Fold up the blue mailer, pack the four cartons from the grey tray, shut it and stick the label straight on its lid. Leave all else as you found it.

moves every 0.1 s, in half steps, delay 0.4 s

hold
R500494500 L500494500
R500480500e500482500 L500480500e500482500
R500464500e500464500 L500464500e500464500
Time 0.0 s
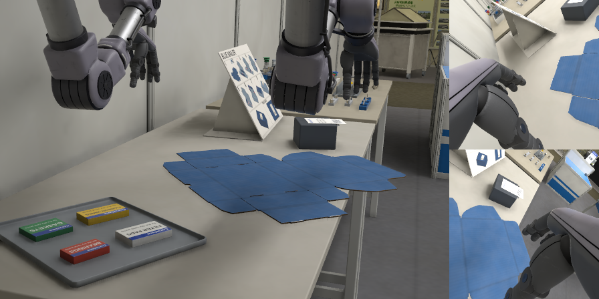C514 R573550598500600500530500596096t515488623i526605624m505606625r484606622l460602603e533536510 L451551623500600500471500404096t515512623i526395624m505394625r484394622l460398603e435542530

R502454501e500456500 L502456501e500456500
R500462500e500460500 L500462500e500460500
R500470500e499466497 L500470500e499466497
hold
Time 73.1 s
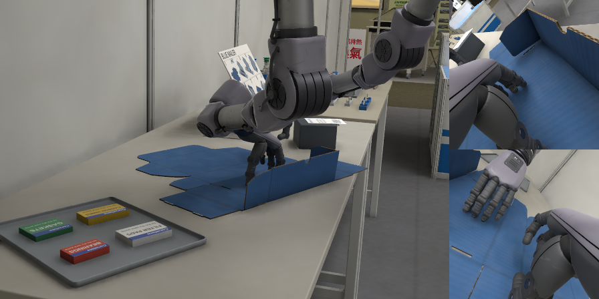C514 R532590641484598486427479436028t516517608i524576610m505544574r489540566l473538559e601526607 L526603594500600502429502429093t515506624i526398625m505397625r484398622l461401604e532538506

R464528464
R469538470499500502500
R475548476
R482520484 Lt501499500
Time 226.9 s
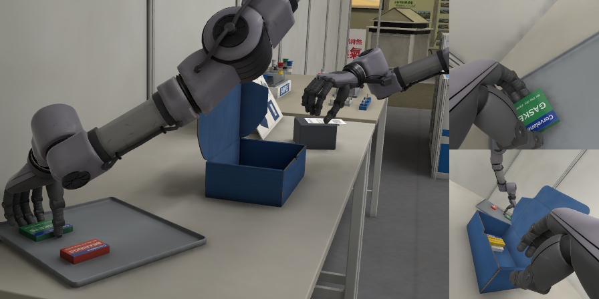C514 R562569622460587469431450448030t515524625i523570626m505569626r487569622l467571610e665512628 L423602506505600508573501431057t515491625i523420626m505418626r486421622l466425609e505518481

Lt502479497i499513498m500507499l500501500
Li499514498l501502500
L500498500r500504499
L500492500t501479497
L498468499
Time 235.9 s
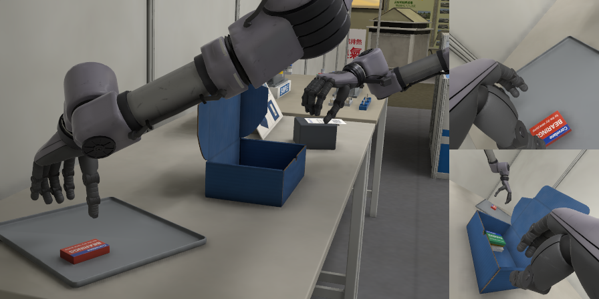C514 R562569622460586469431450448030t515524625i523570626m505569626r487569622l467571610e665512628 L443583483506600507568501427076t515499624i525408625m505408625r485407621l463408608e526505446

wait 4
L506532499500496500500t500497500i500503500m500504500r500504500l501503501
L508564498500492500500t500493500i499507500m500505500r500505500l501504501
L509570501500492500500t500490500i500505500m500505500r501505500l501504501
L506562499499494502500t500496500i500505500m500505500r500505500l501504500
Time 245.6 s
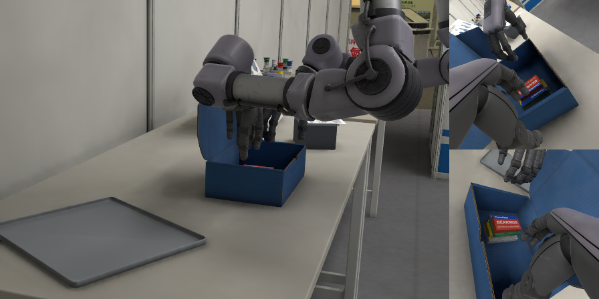C514 R536581601498600499413497450076t515501625i525592626m505592626r485593622l462592608e634533591 L513575549502600508472509404056t515488624i524418625m505417625r486417622l465418609e559529470

R499552502 L430502494529490488500t500502500i500501500m500501500r500502500l500501500
R502534501 L418504530526486486500t500497500i500505500m500505500r500504500l501503500
R506528502t500501500i500501500 L412506550525486483500t500499501m500505500r500502500
R508528503t500506501i500499500m500501501 L418506552524486485500t500492499i500504499m500501500
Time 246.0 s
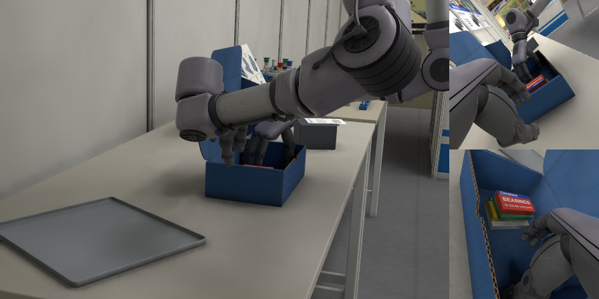C514 R531600601500600500413500450076t515501625i525592626m505592626r485593622l462592608e625535592 L505573533510594532473534410040t515480624i523426625m505425625r487427622l466427609e551517451

Rt500511501i500496500m500500501 L447504563517488489500t502477494i499512497m500505498
Rt500509501i500497500 L481502569512492493500t500500501i500501500m500501500
Rt500508501i500498500m500501501 L525500538t500494499i500503500m500503500
Rt500507501m500501501 L563500496502494504500t499512503i501494502m500499501
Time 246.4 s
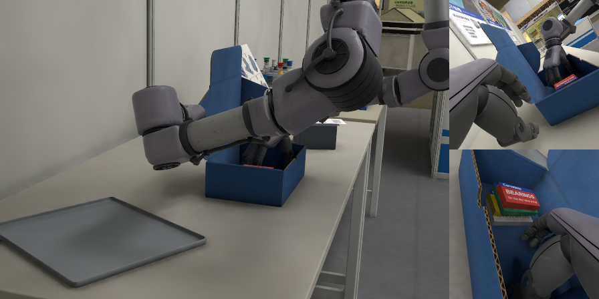C514 R530602601499600500413499450076t515499624i525592626m505590625r485593622l462592608e623536592 L489573538516585550484552416034t515478624i523430625m505429625r487430622l467429609e542525463

Rt499505500i500499500m500502501 L584500488505484508500
L584498507507476507500i500496500
Rt499505500 L576496526510470507500i500495500
L565494536514468504500i501494501
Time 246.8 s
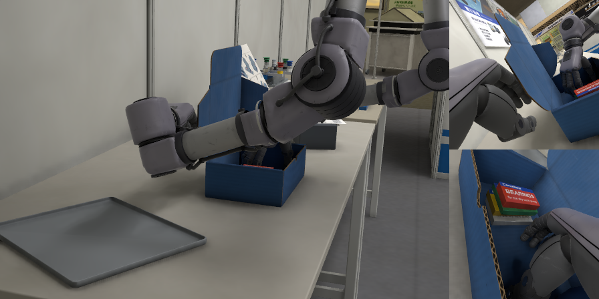C514 R530603601500600500413499450076t516499624i525591625m505589624r485593622l462592608e623536592 L486574550517579560493561421020t515468623i522435625m505432625r487430622l467430609e540530475

L554494545518468502500t500501500
L548494555522472503500i500494502
L549500563521480501500
L550506566517488497500
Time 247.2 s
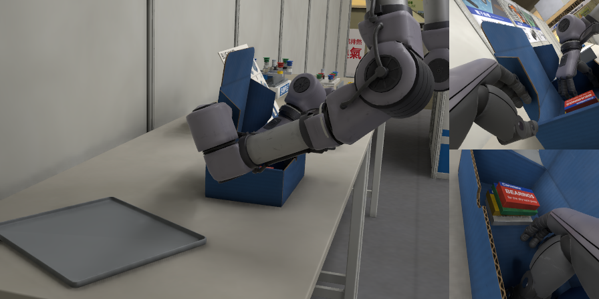C514 R530603601499600500413499450077t516499624i525592625m505589624r485593622l462592608e623536592 L502573553501576565505565424028t515475624i522434624m505431625r487430622l467430609e562528468

Rt499504500 L536504569511496490500i500501500
Ri500499500m500502501 L518500571506500487500i500503499m500498501
L482494567500500486500
L457492555497500483500
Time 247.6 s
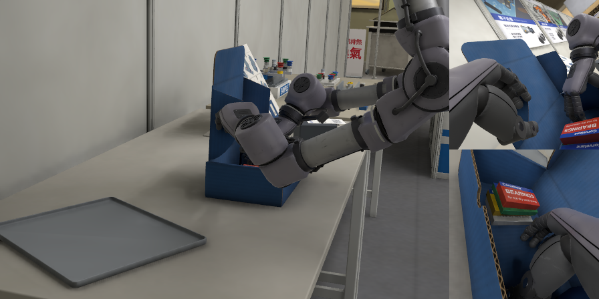C514 R530603601499600500413499450077t516499624i525592625m505590624r485593622l462592608e623536592 L512573565487565575517576437031t515476624i523428626m505432625r487430622l467430609e583529481

Rt499502501i500499501 L465496532496502488500
L488498511m500501500l500498500
hold
Ll499497500
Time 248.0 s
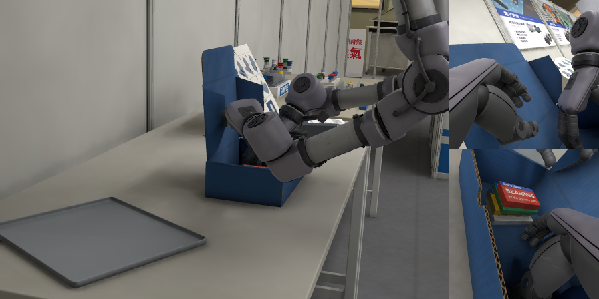C514 R530603601500600500413500450077t516500624i525593625m505591624r485593622l462592608e623536592 L513572580492564577526576440030t515476624i523430625m505430626r487430622l467431609e586531495

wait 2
Ll499497500
hold
Ll499497500
hold
Ll499496501
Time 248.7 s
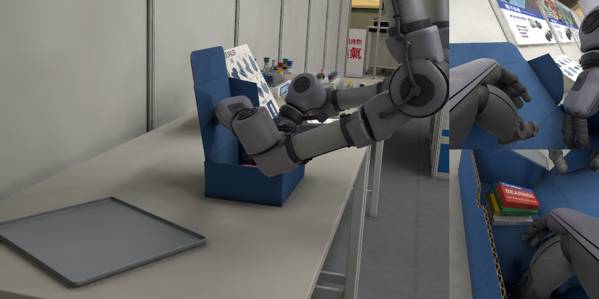C514 R530603601500600500413499451076t516499624i525592626m505590624r485593622l462592608e623536592 L510572583495565576528574438030t515476624i522430625m505431626r487430622l467430609e582533498

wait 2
L503502495501500503500
L525504476503500509500
L545506450505500515500
L529506433502500516500
L497502428496502514500
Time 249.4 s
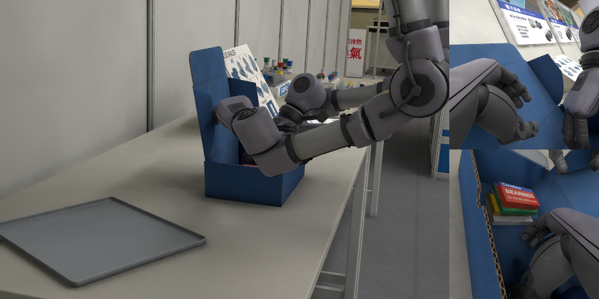C514 R530603601500600500413499451076t516499624i525592626m505590624r485593622l462592608e623536592 L510572583495565576528574439030t515476624i522430625m505431626r487430622l467429610e582533498

Rt499503500i500499500 L468496431491504511500l500500499
R507520500t499504500 L455496434487506506500l501502499
R507482500 L453498436483512501500l501503499
R506436499500500500500 L462502437482516498500
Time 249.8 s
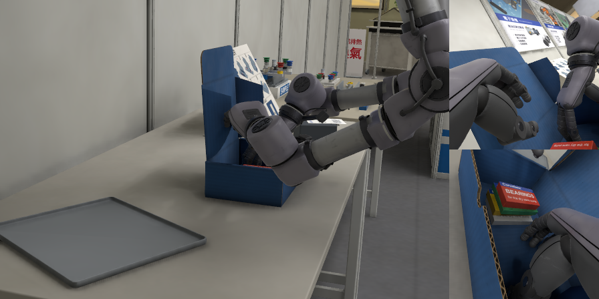C514 R530603601500600500413499451076t516500624i525592626m505590624r485593622l462592608e623536592 L516573572488563577520577440030t515476624i522430625m505431626r487430622l466427610e588530491

R506404499495502504500t500499500 L477504437488512497500l500501500
R511404498489502510500 L490504443
R524430496480504516500 L501504465
R532458492474504519500i500501500 L502502489
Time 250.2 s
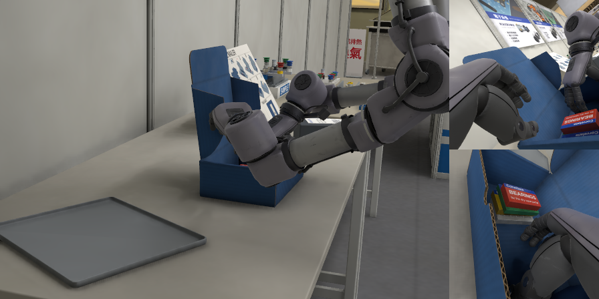C514 R531599601500600500413500450074t515503624i525592626m505592625r485593622l462592608e624536592 L507572557491571570512571430030t515476624i522430625m505431626r487430622l467429609e578528475

R533476493471504522500 L500502500499500502500
R530486491472504525500
R530494491472504525500
R529498493472504525500 L502500501
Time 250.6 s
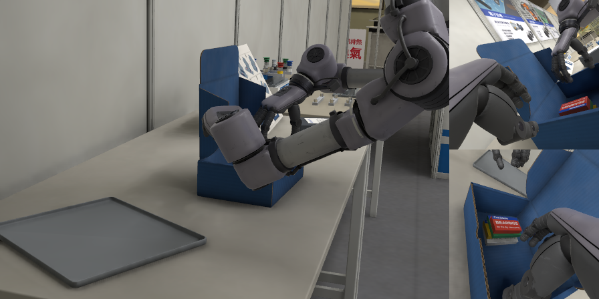C514 R534581600491599489413487453075t515502624i525592626m505592625r485593622l462592608e631534593 L505573547495573568511568428030t515476624i522430625m505431626r487430622l467429609e571524464

R526502493471504526500
R525504490472504525500
R525506490472504525500
R524506492475504524500
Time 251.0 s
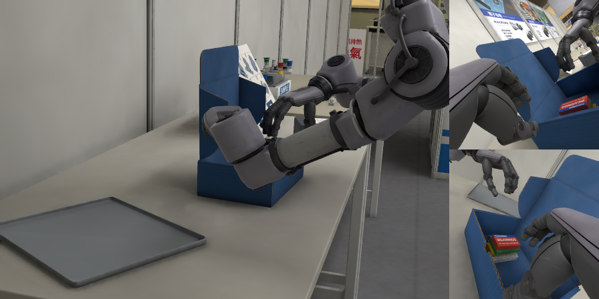C514 R539578597476593472415465459075t515502624i525592626m505592625r485593622l462592608e643530596 L505573547494573568510568427030t515476624i522430625m505431626r487430622l467429609e571524464

R515504495486502515500
R504502498495500504500
R500500500
hold
